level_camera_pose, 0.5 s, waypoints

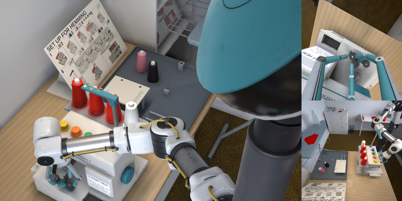R -284 1349 901, 9 99 7, -86 4 52, 29, tips 0 -21 199, 18 10 200, -18 10 200. Base. Camera 2243, 0 72 69, 100 0 0
R429837475509599507414504552029t500500500i500500500m500500500 B500500500

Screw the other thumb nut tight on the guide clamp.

R429841475509599507403507522027t500500501m501500500
